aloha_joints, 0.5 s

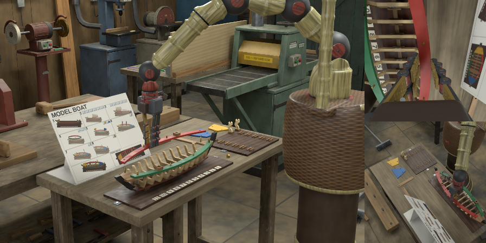R joints -45 45 27 63 -1 45 -48, 539 503 139, 1 0 -100, 100 6 1, 24. Torso joints 415. Camera -837 1945 828, 62 -73 -29, -77 -64 0
[-0.782, 0.788, 0.470, 1.096, -0.010, 0.778, -0.842, 0.18, 0.415]

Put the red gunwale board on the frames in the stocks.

[-0.797, 0.808, 0.474, 1.087, -0.003, 0.764, -0.833, 0.11, 0.415]
